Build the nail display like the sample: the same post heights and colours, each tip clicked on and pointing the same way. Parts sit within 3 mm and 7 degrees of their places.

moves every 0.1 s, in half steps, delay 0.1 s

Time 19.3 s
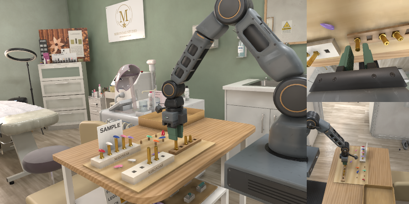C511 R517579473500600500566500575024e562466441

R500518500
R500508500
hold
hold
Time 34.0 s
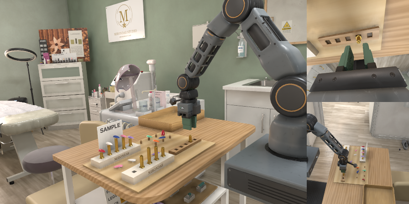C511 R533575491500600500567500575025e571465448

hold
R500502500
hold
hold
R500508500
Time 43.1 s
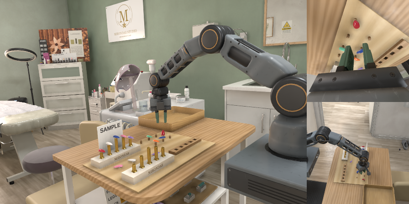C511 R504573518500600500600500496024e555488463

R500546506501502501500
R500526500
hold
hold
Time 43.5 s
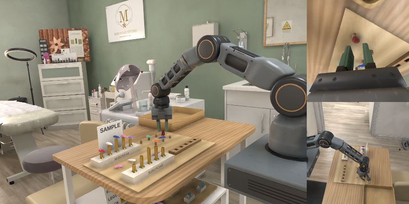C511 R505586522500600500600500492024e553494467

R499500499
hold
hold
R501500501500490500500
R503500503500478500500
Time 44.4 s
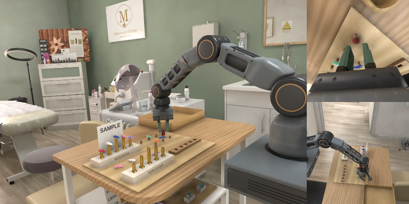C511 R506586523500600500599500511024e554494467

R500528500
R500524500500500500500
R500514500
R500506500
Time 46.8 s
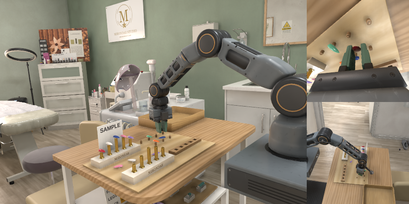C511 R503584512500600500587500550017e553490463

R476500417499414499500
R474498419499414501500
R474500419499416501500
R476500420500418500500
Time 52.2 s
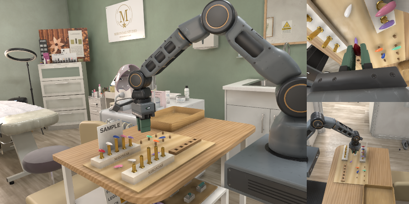C511 R486567465500600500446500584016e551473437

R490498434499414501500
R489500435497416500500
R488500437499416499500
R489500435500414500500
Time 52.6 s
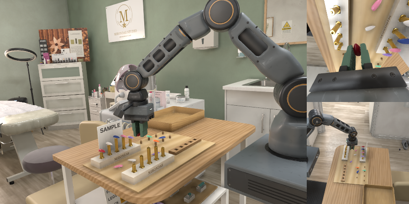C511 R483566451500600500406500534016e551471430

R490500434499414501500
R489500435499416501500
R489500435500416500500
R489500435499418499500
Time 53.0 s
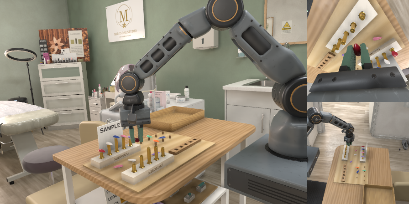C511 R481566436500600500405500470016e550470424

R491508445499428499500
R493516458499442501500
R495522473499464501500
R498524487500484500500
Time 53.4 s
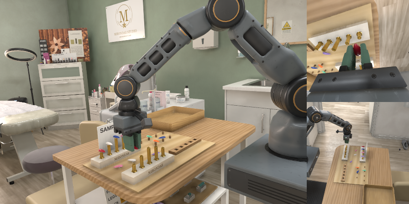C511 R479569425500600500430500428016e548471419

R500518497
hold
hold
hold
R499512501
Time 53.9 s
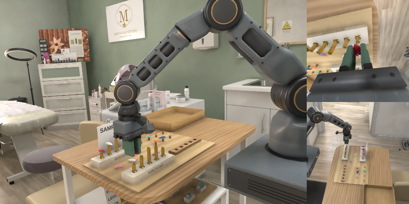C511 R479572424500600500433500426016e547472418

R499526501
R499534501
R500534500
R501526501
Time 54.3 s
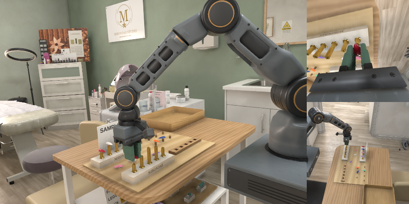C511 R479576424500600500433500426016e545474419

R501516501
R500508500
hold
hold
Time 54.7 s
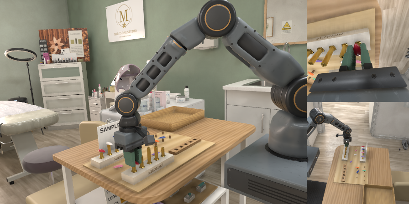C511 R479580425500600500433500426016e543476419

R500506500
R500510500
R500516500
R500520500
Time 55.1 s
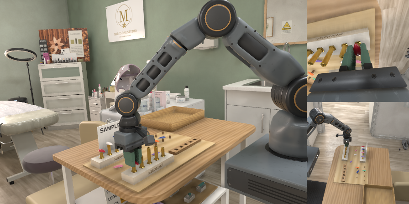C511 R479580425500600500433500426016e543476419

hold
hold
R500522500
R500524500
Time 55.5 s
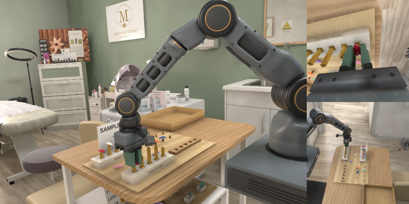C511 R479581425499600500433500426016e543476419

R500526500
hold
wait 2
R500518500
R500512500
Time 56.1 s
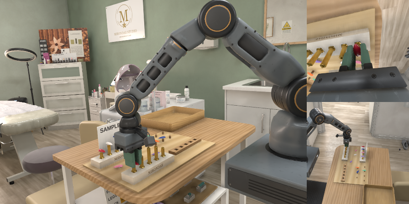C511 R479581425499600501433500426016e542477419

R500506500
R500502500499500499510
R500500500499500499508
hold
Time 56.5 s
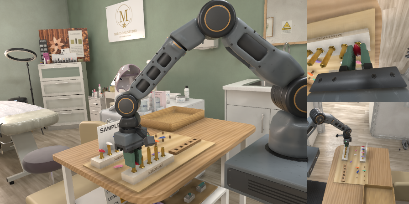C511 R479581425500600500433500426016e543476419

hold
hold
hold
R500498500
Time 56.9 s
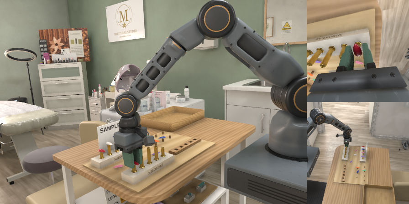C511 R479581425500600500433500426024e542476419

R500486500
R501468501
R503446506500508500500
R505432515500520500503
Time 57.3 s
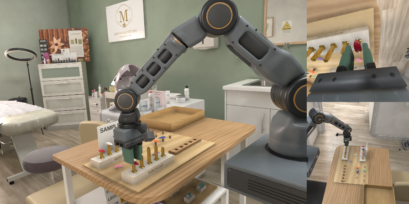C511 R479576425500600500432500426024e544475419

R514446535500544500500
R522468553500570500500
R525486561500582500500
R525496564501584499500
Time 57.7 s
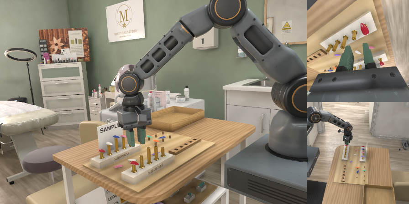C511 R482566432500600500413500451025e551469421

R525500564501584499500
R528500564501586499500
R527500563501586501500
R525502564501586501500
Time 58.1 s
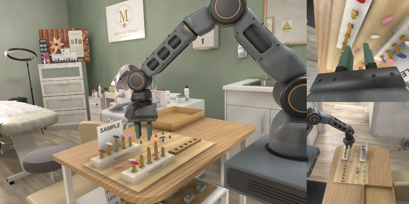C511 R488566446500600500401500514027e554468427

R525508564501586499500
R527516563501584499500
R526534560501580499500
R523554554500572500500
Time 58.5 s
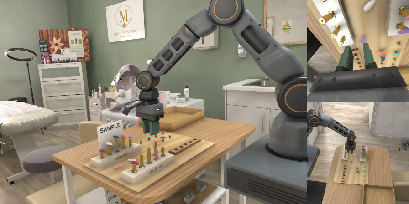C511 R493567460500600500430500571027e556468433

R516570539500552500500
R508572518500526500500
R503558506501510501500
R501540501
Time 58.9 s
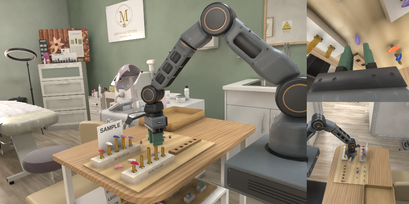C511 R497581468500600499463501593027e551474440

R501518501
hold
R500500500
hold
R499502499
R500512497
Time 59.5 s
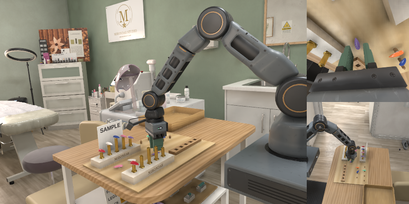C511 R497587469499600500464500593027e549476441

R501522499
R501526499
R500522500
R500514500
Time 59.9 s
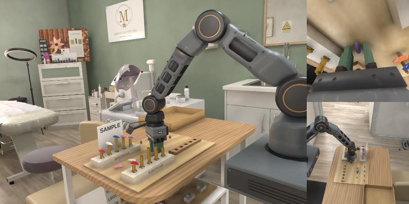C511 R497591468499600500464500593027e547478442

hold
hold
R500500500500500500473
R500500500
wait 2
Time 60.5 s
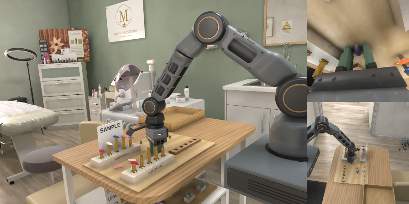C511 R497592468499600500464500593027e546479442

hold
hold
hold
hold
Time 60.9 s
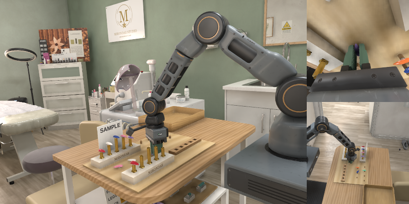C511 R497592468499600500464500593010e546479442

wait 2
R500488500
R501476501501504499500
R503472506500518497500
R505476513499534499500
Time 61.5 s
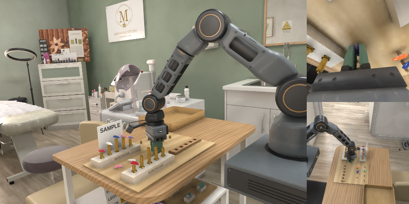C511 R497589469500600500467500594010e548478442

R506484520500550500500
R508498521500560500500
R506516517500550500500
R506526511500532500500
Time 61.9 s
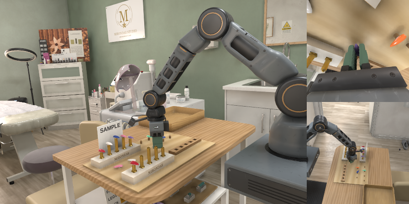C511 R499587473500600500504500600010e550477443

R503526506501516501500
R501522501
hold
hold
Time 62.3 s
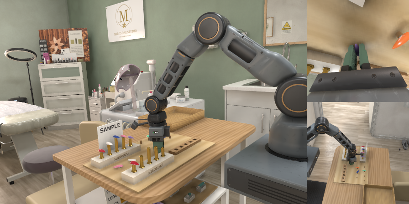C511 R499592474500600500515500599010e548479445

R500500500
hold
R500500500499500499516
hold
hold
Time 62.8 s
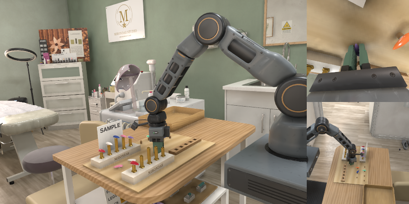C511 R499592474500600500515500599010e548480445

hold
hold
hold
R500498500
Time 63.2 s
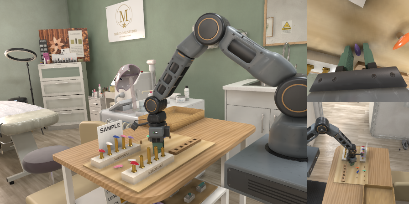C511 R499592474500600499515501599026e548480445

R500484500
R503472500
R513472498
R520482496
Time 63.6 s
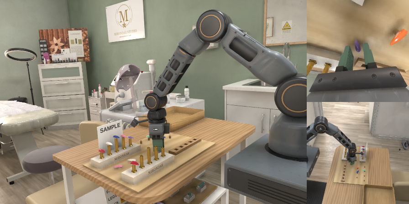C511 R500588473500600500515500599026e549478444

R514490497
hold
hold
hold
R492510503
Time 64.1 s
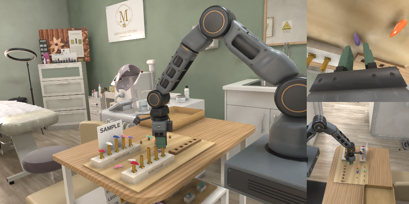C511 R502587473500600499515500599026e551475443

R485520505
R486528503
R494526500
R499516499
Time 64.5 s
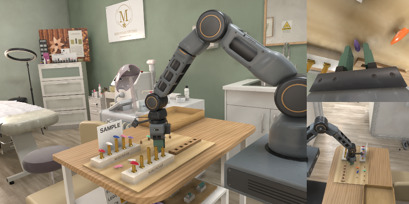C511 R500590474500600499515501599026e549478445

hold
hold
R501500501500502500473
hold
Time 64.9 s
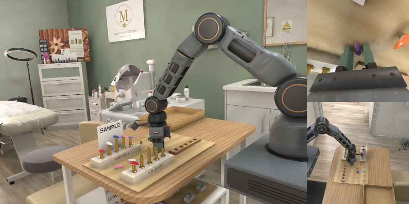C511 R500592473500600499515500599026e548480445

hold
hold
hold
hold
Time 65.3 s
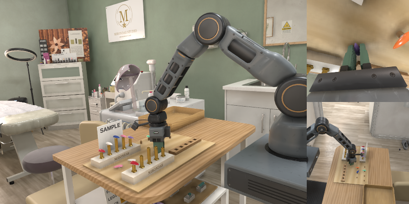C511 R500592474500600499516500599012e548480445

hold
hold
R500486500
R500470500503498500500
R500450497501490501500
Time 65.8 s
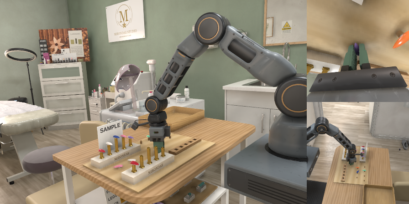C511 R500592474500600499516501599010e548479445

R500436494500478500500
R501436487499456499500
R502448480499434499500
R502462477500422500500
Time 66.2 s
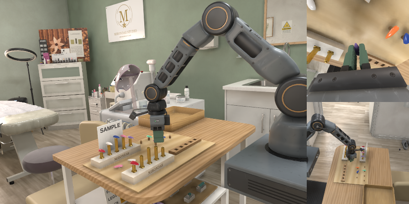C511 R500579472500600500497500600010e553472441

R503472476500420500500
R503480476499418499500
R503486476499418499500
R502490477499418501500
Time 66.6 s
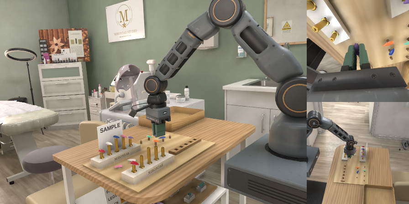C511 R500572467500600501447500585010e557468437

R502490477499418501500
R503494476500420500500
R503496476500420500500
R503496476499418499500
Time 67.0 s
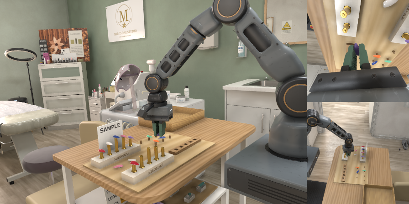C511 R501570462500600500407500538010e559466434

R503498476497418500500
R503500476499418501500
R503500476500420500500
R501498479500428500500
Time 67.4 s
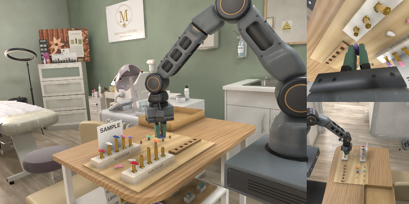C511 R502570456500600500405500469010e560464431

R501500482499438501500
R502500486499454501500
R502500491500470500500
R500500497500484500500
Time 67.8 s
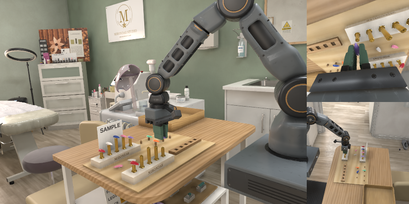C511 R502570452499600500429499430010e561463429

R500500500
hold
hold
R501512501
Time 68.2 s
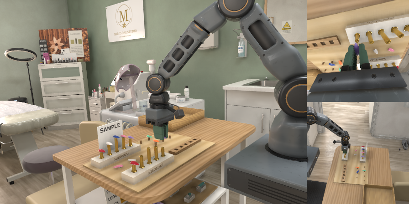C511 R502570451499600500434499425010e561463429

R503526500
R503534500
R500534500
R500526500
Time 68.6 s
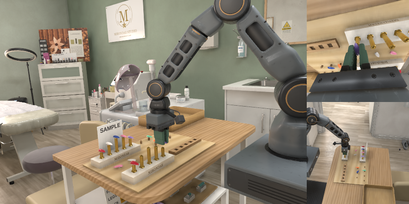C511 R502575452499600500434500425010e558465430

R500518500
R500514500
R500518500
R501524499
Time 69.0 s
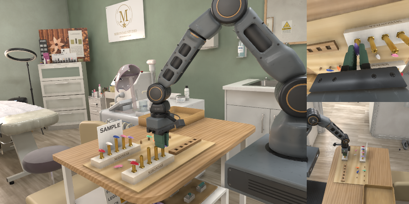C511 R502578452499600500434499425011e556467431

R501528499
R500524500
R503520500500500497500
hold
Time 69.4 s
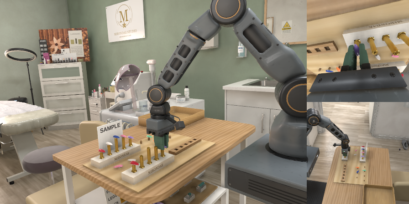C511 R502579452498600500434499425011e556467431

hold
R503516500
R503510500
R503506500
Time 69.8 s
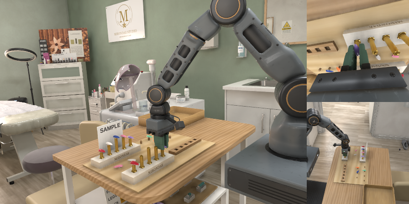C511 R502579452499600500434500425011e555467431

R503502500499500499510
R503500500499500499508
hold
hold
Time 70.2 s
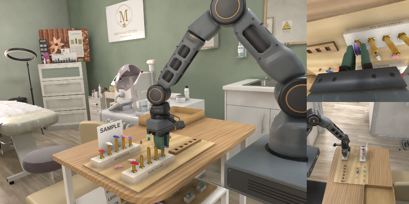C511 R502579452499600500434499425020e556467431

R500498500
R499486499
R497472500500504500500
R493458502501522499500
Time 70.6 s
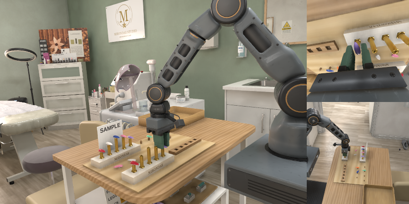C511 R502578452500600500434500425019e556467431

R486452503501540499508
R479460502500560500500
R473472502500574500500
R469482504500580500500
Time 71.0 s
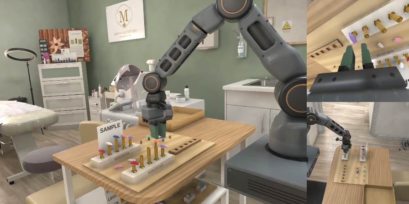C511 R499568452500600500411500454019e559464429

R469488504500582500500
R472494504500582500500
R472498504501582499500
R472500504503584500500
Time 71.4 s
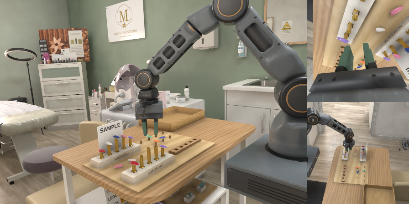C511 R492566453500600500401500513027e557466430

R472500504501584501500
R472502504500580500500
R470504505500582500500
R470506505500582500500
